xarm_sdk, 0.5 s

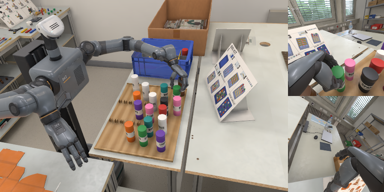R 482 -478 1228, -1 0 -100, 87 -49 -1, 96, tips 17 -13 122, 29 106 123, 6 107 125, -18 107 121. L 675 203 1040, -7 -47 -88, -99 15 0, 37, tips 17 -19 123, 26 -73 125, 6 -71 125, -13 -41 62. Camera 957 -864 1895, -33 70 -63, 93 36 -8
right.set_servo_cartesian([482.4, -478.3, 1228.1, -179.6, -0.1, 60.6])
right.set_gripper_position(850)
right.move_thumb(16.9, -12.7, 121.9)
right.move_index(29.1, 106.0, 123.5)
right.move_middle(5.6, 107.0, 124.6)
right.move_ring(-18.0, 106.8, 121.1)
left.set_servo_cartesian([675.3, 203.3, 1040.4, -179.9, -28.2, -98.6])
left.set_gripper_position(324)
left.move_thumb(16.9, -18.9, 123.3)
left.move_index(25.9, -72.7, 124.5)
left.move_middle(5.6, -71.4, 124.7)
left.move_ring(-13.3, -40.7, 61.5)

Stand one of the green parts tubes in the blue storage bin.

right.set_servo_cartesian([481.9, -478.4, 1228.2, -179.6, -0.1, 60.6])
right.move_thumb(16.8, -12.7, 121.9)
left.set_servo_cartesian([664.6, 256.4, 1151.6, -179.9, -28.1, -86.1])
left.set_gripper_position(196)
left.move_thumb(18.6, -38.0, 118.9)
left.move_index(24.9, -62.8, 122.6)
left.move_middle(5.6, -60.5, 121.5)
left.move_ring(-13.3, -41.7, 57.8)
